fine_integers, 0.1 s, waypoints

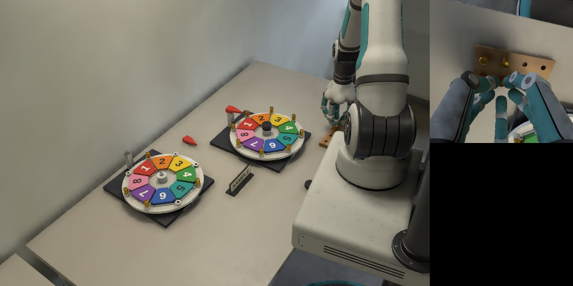R 220 -432 61, 0 1 -100, 79 61 1, 20, tips 0 -18 146, 17 -6 146, 11 15 147, -11 15 147, -17 -6 146. Base. Camera 13 726 912, 40 -67 -63, -89 -46 -7
22037,-43195,6148,-13838,-28183,-120,2035,0,-1779,14611,1694,-552,14619,1111,1469,14679,-1085,1475,14664,-1720,-570,14643,0,0,0

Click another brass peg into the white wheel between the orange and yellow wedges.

22046,-43246,3844,-13732,-28239,24,2063,0,-1745,14614,1625,-548,14530,1049,1359,14592,-1098,1481,14673,-1609,-558,14541,15,4,-1
